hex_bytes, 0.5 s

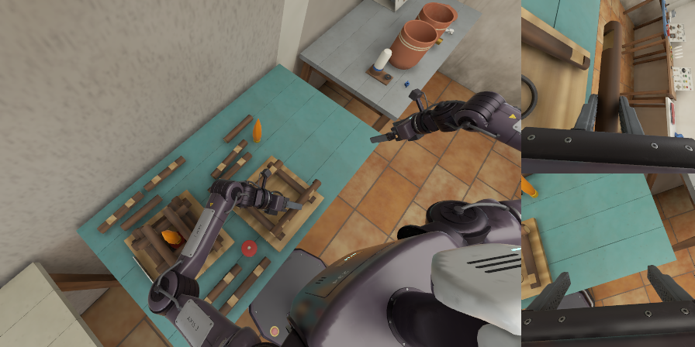R 473 699 462, -28 90 33, 82 4 57, 110. L 166 832 232, 87 50 -1, 45 -79 -42, 29. Base. Camera 964, 5 92 39, 100 -5 0

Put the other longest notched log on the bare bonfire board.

7FF8007FF8008008000007145C2982782812794FFB800800800
